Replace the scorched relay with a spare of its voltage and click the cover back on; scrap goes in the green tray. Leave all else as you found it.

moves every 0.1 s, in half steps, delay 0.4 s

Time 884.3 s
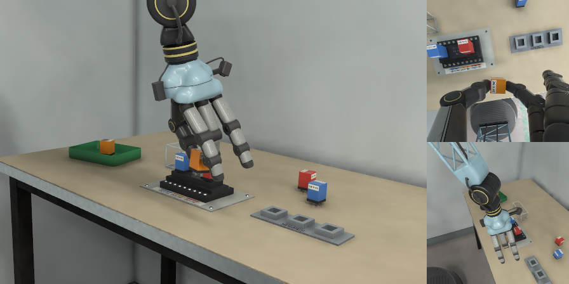C513 R498554480520597512555499416023t500476675i530600675m500522677r470594676e417395450

R496494543498540499500
R496494543496542498500
R497494546496546498500
R496492554497550496500
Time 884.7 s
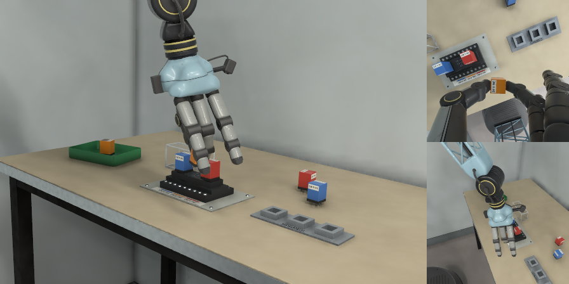C513 R498553485521598507536498407023t500476675i530600675m500522677r470594676e411397458

R497492556498556495500
R497490564497562492500
R497490570496566491500
R497490568496564491500e444584586
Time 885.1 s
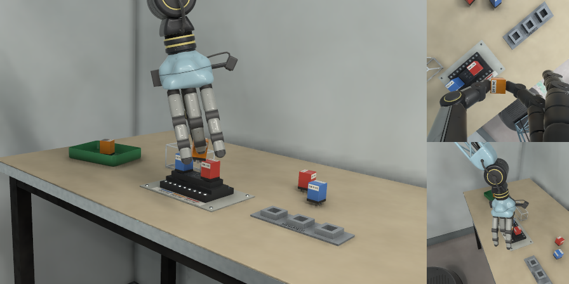C513 R497551495522597498506497400023t500476675i530600675m500522677r470594676e401403472

R497496559496560491500e462580573
R500520540496544494500e482570558
R499546524499526497500e497558546
R502552510e505540530
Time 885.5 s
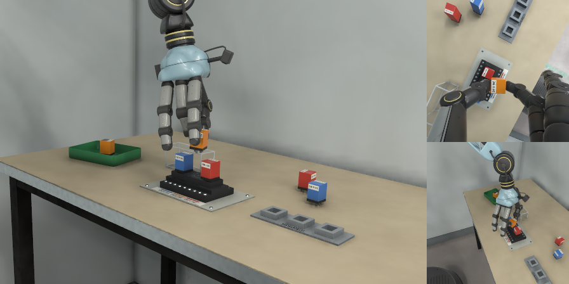C513 R496549507523596486462496407023t500476675i530600675m500522677r470594676e387417491

R501540503501502498500e508522515
R498520499
hold
hold
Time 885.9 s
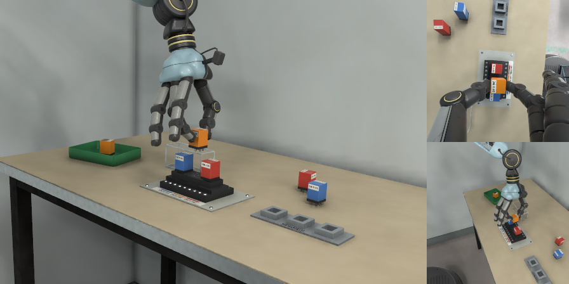C513 R496553517521595476434496425023t500476675i530600675m500522677r470594676e383432504

hold
R500512500
R499524502498502499500
R499530502
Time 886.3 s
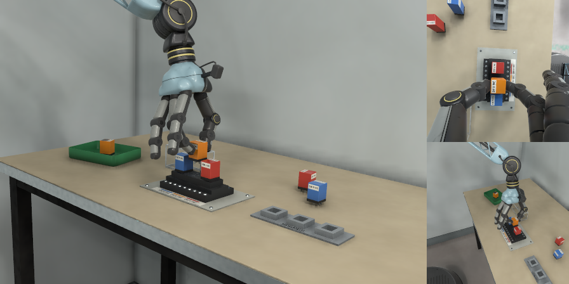C513 R496558517522595476433497426023t500476675i530600675m500522677r470594676e383435506

R498526504
R500520500
R500518500
R500518500
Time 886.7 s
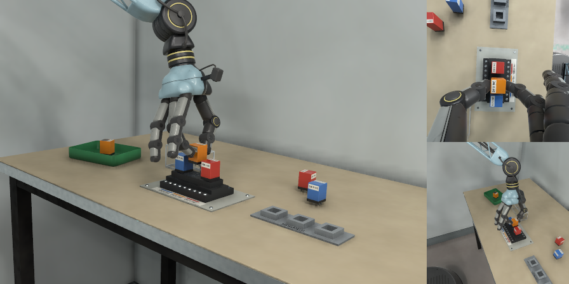C513 R496561517522594476433497426023t500476675i530600675m500522677r470594676e383437507

R500520500
R500526500
R500530500500500500500
hold
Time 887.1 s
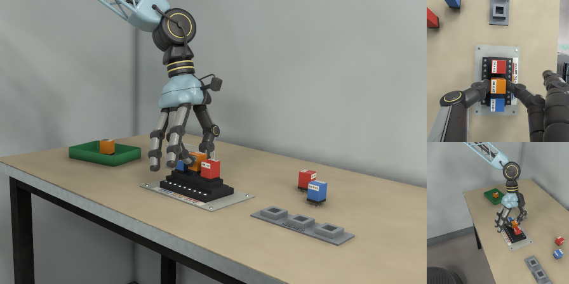C513 R495565517522594475433496426023t500476675i530600675m500522677r470594676e384440509

hold
R501514498
R501508498
R501502498
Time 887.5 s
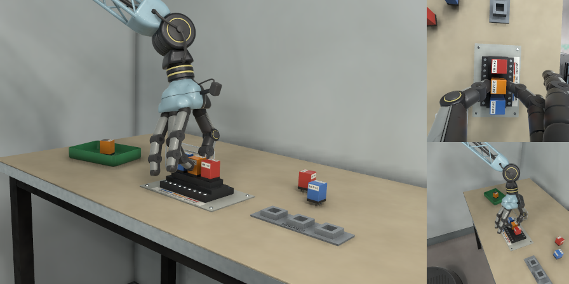C513 R496567518522594475433497426023t500477674i530600675m500522677r470594676e385441510

R501498498
R501496498
hold
hold
R500502500t500515495m500477491
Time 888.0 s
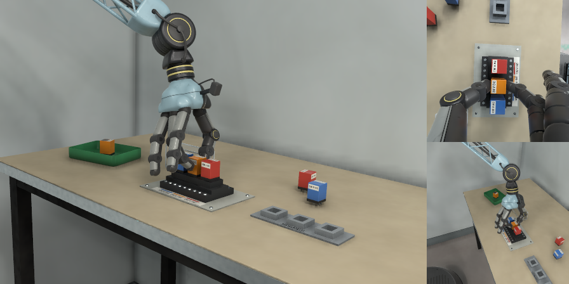C513 R495567518522594475433496426023t500476674i530600675m500522677r470594676e385441510

R500506500t500501500m500499500
Rt500499500m500500501
R501506498m500499500
Rt500499500m500499500
Rt500499500i500502499m500500499r500502499
Rt500495500i500505497m500505499r500506498
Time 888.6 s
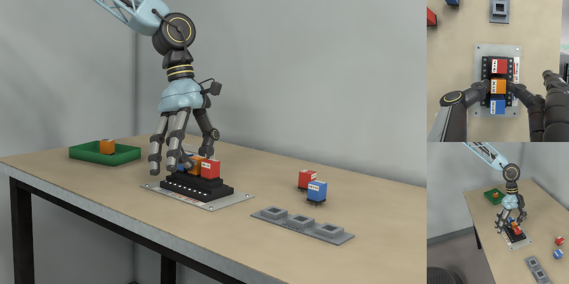C513 R495567518522594475433497426024t500476675i530600675m500523677r470594676e385441510

R500498500t500489501i500513492m500510500r500517491
R500486500t500488500i500514491m500510500r500520489
R500466500t500493501i500514490m500506501r500519488
R499436502500496500500i500511491r500514490
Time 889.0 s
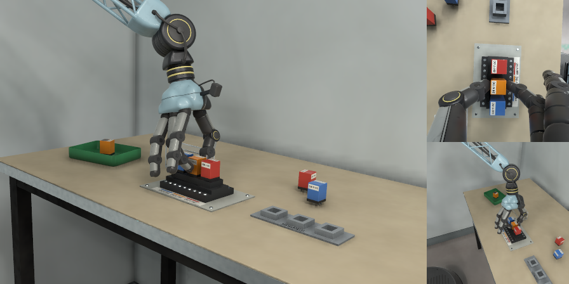C513 R496568517522594475433497426028t500473675i530600675m500525678r470595676e385441510

R498418508500490500500t500498500i500510492m500502500r500509493
R496438527501472503500t500495500i500507494m500505500r500506495
R493476546504450504500t500492500m500509500
R491504558505432507500t500489500i500501499m500511500
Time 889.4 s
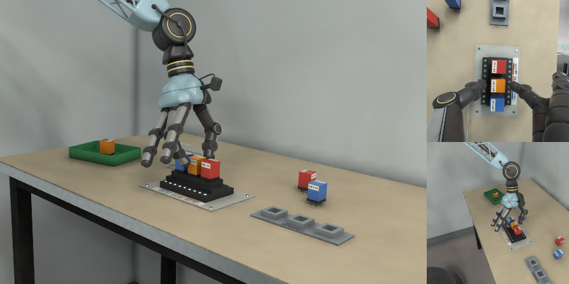C513 R496561518523594476433497425049t500463676i530617663m500535678r470619662e383437507

R488512564506424505500t500488500i500504496m500512500
R488516570507420504500t500487500m500512500
R489518572506418501500t500487500i500504496m500512500
R489516572506418496500t500487500m500512500
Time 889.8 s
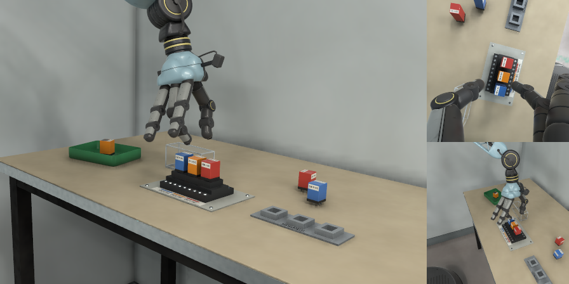C513 R495553524526595483454497411059t500458676i530621660m500541678r470624658e382429502

R488516570507418495500t500488500m500511500
R487514567508424493500t500488500m500511500
R492514561507432490500t500488500m500511500
R493512550507444490500t500486500m500512500
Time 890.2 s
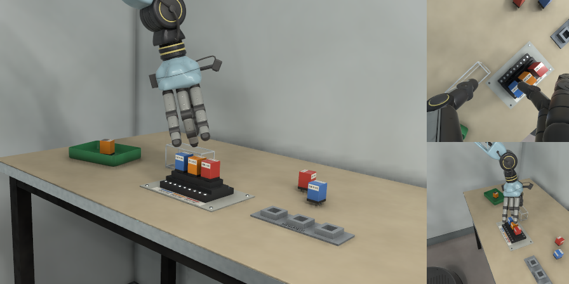C513 R492557539528596502511499401088t500444676i530622659m500555678r470624657e391420494

R494508539505456494500t500488500m500512500
R496504525506470496500t500489500m500512500
R496504516505480498500t500488500m500511500
R498504508t500492500m500508499
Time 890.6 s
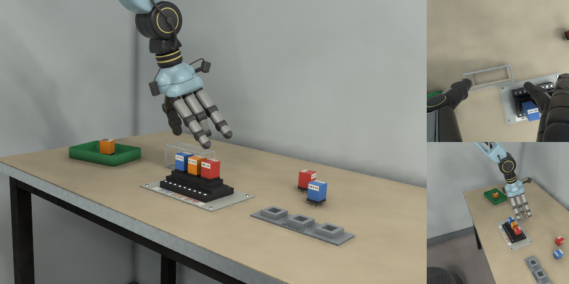C513 R490560553527594519560499420115t500430676i530622659m500568678r470624657e403416487

Rt500493500
Rm500502500
hold
R501500498500500500500
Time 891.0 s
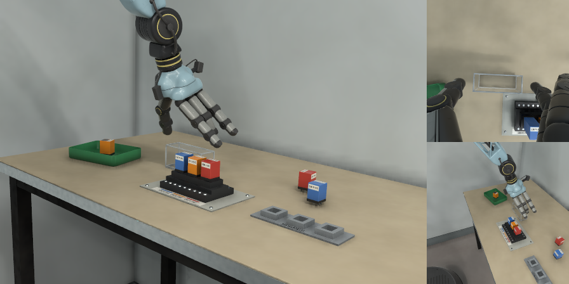C513 R489561558525593527575499434144t500416676i530622659m500584678r470624657e412414483

hold
hold
hold
R500510500t500501500i500503497m500499500
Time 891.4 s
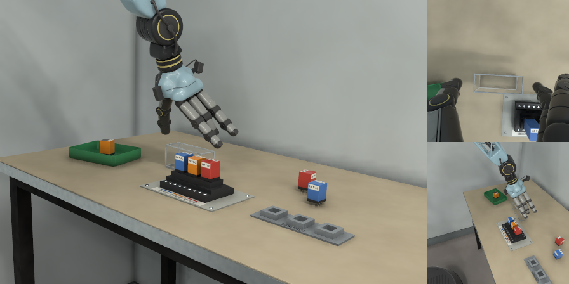C513 R489561558525593528575500433152t500411676i530622659m500587678r470624657e413414482

R503522499t500506502i500501499m500490503r500499501
R503538499t500501500i500503497m500499500r500500499
R504548497t500503501i500503497m500496501
R503542499t500512503i500501499m500481504r500498502
R500528500502498501500t500501499i500504496m500500499r500503497
R500512500t500502498m500501498
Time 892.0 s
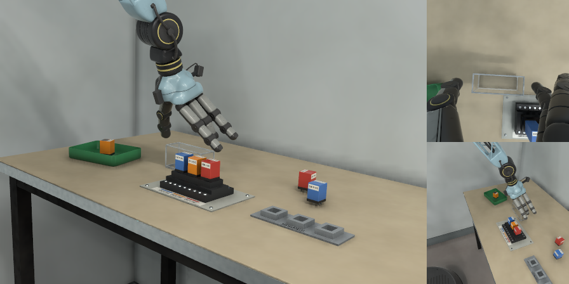C513 R490564558525593528575500433146t500413677i530621660m500582679r470624658e414415483

Rt500502497m500510496
R500500500t500507498m500506498
Rt500510499
Rt500506501i500504496m500489502
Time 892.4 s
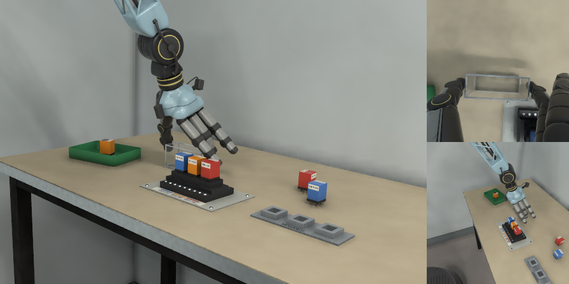C513 R490572558525593528575500434136t500418677i530620661m500577680r470621661e419419486

Rt500515503i500501499m500468504r500501499
Rt500526503i500497502m500449501r500497502
Rt500530502i500494504m500450498r500494505
R500498500t500532501i500494505m500450497r500494505
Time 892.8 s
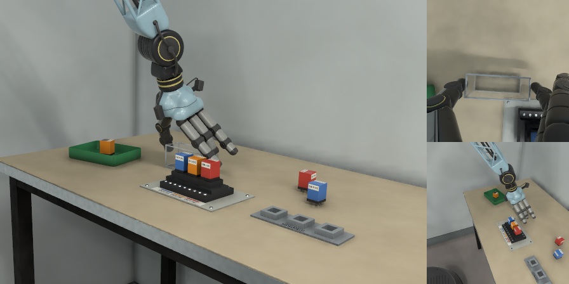C513 R490572558524593528575500434132t500426676i530620661m500581678r470620661e420419485

R500488500t500534500i500497502r500496503
R500472500i500499501r500496503
R500442500t500533500m500449497
R499418497t500532500i500496502
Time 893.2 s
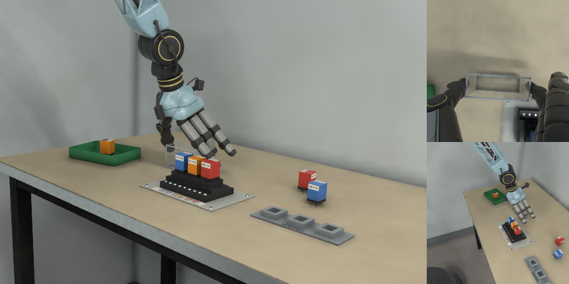C513 R490572558524593529575501434121t500427677i530611668m500571680r470613667e420419485

R502406483i500498501r500498501
R504410460i500498501
R511436428i500495502
R514466400i500495503r500497501
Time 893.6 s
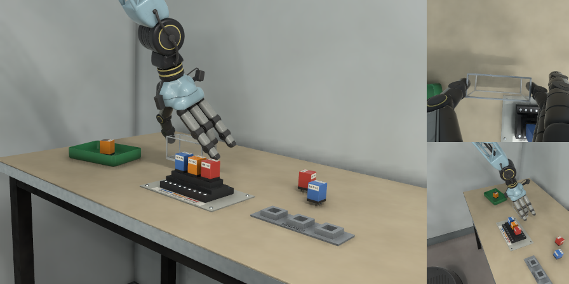C513 R490564558524593529575501434121t500428677i530609669m500572680r470609669e417416483

R517492385i500495503r500496502
R516502383i500494503r500495503
R514508391i500497501r500494503
R512508403
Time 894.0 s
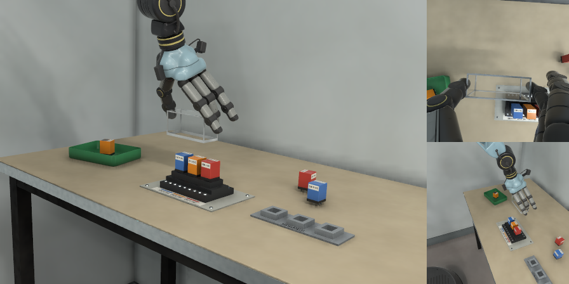C513 R491548547525593529575500434121t500428677i530604672m500572680r470607671e411405472

R510504431497500501500i500498501m500448496
R506502456i500496501r500497501
R503502481
Rm500449497r500497501
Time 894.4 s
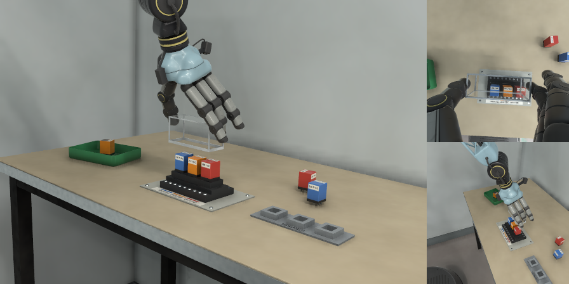C513 R494548524525592529575500434120t500428677i530598675m500572680r470601674e417398457

hold
hold
hold
R501510498
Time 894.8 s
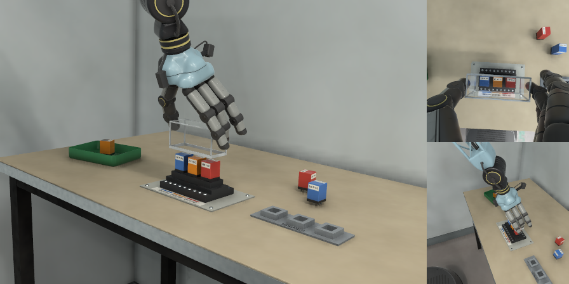C513 R496549516525593528575500434121t500428677i530594676m500572680r470596676e419396451

R502522501
R505538503500498504500
R510544503499498511500
R511540501500498513500
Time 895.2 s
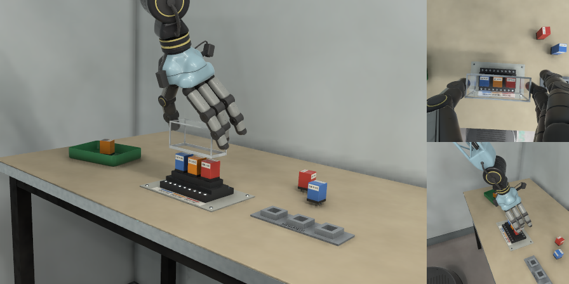C513 R496549516525593528575500434121t500428677i530594676m500572680r470595676e419396451

R508532502499500511500
R504522500
R499514502
R496506500
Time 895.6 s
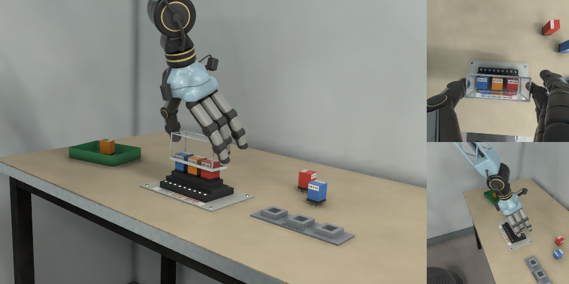C513 R497557516520594527576503435121t500428677i530594676m500572680r470595676e426399453

R494502499501500498500
R494504499502500496500
R495506497501500494500
R495508497503500490500
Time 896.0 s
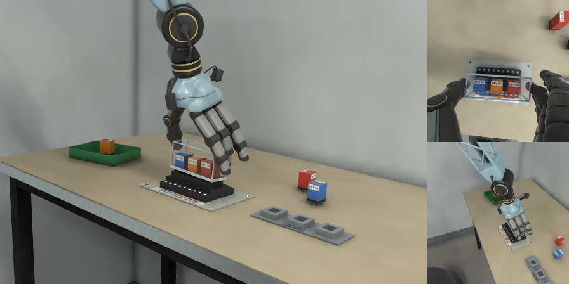C513 R497561517516595527576506435121t500428677i530594676m500572680r470595676e431403455

R494508499503500490500
R496510498502500492500
R498514499
R500516500
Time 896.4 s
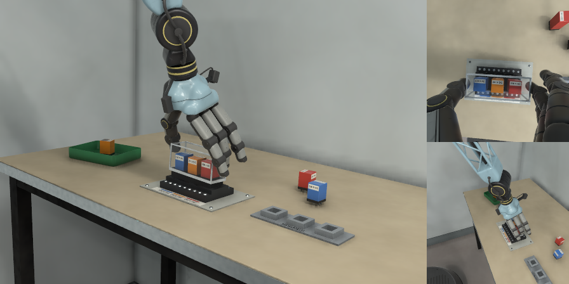C513 R496562517520594528576504435121t500428677i530594676m500572680r470595676e431402454

R503514499
R501510498
hold
hold
